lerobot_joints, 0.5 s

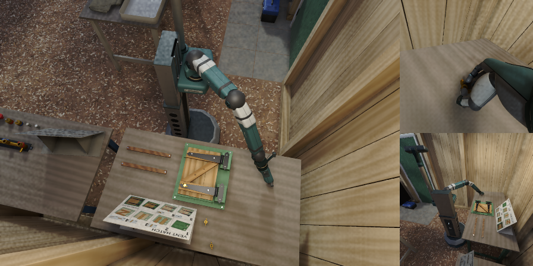R joints 46 79 61 -1 32, 593 -513 847, 33 11 -94, 32 -95 0, 10, tips 18 29 106, 17 65 108, 6 44 74. Torso joints 769. Base. Camera 208 -823 2198, -6 38 -92, 99 14 -1
{"j1.pos": 46.3, "j2.pos": 78.8, "j3.pos": 60.6, "j4.pos": -1.0, "j5.pos": 32.0, "grip.pos": 11, "thumb_x.pos": 17.6, "thumb_y.pos": 29.1, "thumb_z.pos": 106.1, "index_x.pos": 17.5, "index_y.pos": 64.8, "index_z.pos": 107.8, "middle_x.pos": 6.2, "middle_y.pos": 43.6, "middle_z.pos": 73.9, "t1.pos": 768.8, "forward.pos": 0.0, "left.pos": 0.0, "turn_left.pos": 0.0}

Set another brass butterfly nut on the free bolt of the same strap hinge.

{"j1.pos": 46.3, "j2.pos": 80.0, "j3.pos": 59.6, "j4.pos": -1.2, "j5.pos": 32.0, "grip.pos": 10, "thumb_x.pos": 17.8, "thumb_y.pos": 29.4, "thumb_z.pos": 106.1, "index_x.pos": 17.4, "index_y.pos": 64.4, "index_z.pos": 107.8, "middle_x.pos": 6.2, "middle_y.pos": 43.7, "middle_z.pos": 73.7, "t1.pos": 768.8, "forward.pos": 0.0, "left.pos": 0.0, "turn_left.pos": 0.0}
